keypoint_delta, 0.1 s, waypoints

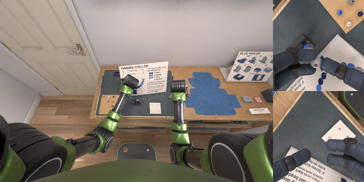R 278 741 377, 0 100 -1, -68 0 -74, 20, tips 0 -19 129, 12 18 131, -12 18 131. L -82 769 429, 0 100 0, -66 0 75, 4, tips 0 11 128, 12 -11 130, -12 -10 130. Base. Camera 1769, 0 87 50, 100 0 0

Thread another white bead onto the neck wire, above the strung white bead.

R501499500495501496501501502t500500500i500500500m500500500 L530498500503500497497500503t500497498i500504498m500502499 B500500500
